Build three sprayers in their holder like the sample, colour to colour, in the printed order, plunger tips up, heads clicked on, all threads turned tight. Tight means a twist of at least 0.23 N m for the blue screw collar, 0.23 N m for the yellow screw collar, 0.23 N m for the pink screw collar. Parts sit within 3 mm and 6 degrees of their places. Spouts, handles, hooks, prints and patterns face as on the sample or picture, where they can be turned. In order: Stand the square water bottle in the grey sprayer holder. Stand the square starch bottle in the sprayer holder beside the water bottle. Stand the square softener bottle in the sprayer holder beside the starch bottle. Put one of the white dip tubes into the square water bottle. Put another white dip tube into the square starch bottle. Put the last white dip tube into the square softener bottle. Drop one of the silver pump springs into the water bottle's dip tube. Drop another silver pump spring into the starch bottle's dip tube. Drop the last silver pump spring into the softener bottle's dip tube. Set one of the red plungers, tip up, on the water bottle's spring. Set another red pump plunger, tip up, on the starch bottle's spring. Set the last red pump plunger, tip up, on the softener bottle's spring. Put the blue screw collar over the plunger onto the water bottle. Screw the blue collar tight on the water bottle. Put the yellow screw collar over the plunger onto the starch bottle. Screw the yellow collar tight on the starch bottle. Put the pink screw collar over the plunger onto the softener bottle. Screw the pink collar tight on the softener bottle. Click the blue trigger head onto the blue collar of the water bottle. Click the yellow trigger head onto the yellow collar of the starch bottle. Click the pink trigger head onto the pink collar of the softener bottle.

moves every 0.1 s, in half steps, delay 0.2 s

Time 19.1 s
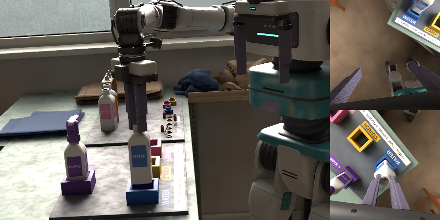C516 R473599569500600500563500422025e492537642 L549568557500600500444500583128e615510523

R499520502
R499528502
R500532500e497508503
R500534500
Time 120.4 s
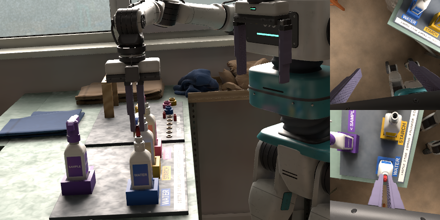C516 R473600569500600500600500498010e493534642 L549568557500600500444500583128e615510523

hold
R500502500
hold
hold
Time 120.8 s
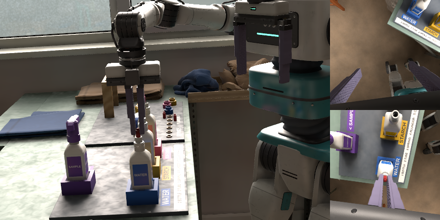C516 R473601569500600500600500498010e493535642 L549568557500600500444500583128e615510523

R500506500
R500512500
R500518500
R500522500e500502500
R500520500
hold
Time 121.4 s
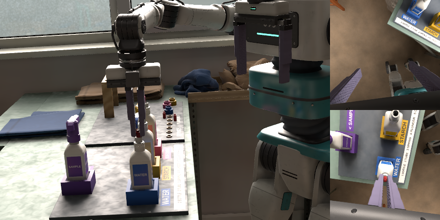C516 R473603569500600500600500498010e493535642 L549568557500600500444500583128e615510523

R500518500
hold
R502516501
R500510500
R500502500501500498512
hold
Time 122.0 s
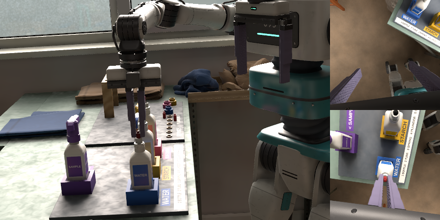C516 R473603569499600499600501498010e493534642 L549568557500600500444500583128e615510523

hold
hold
R500502500
hold
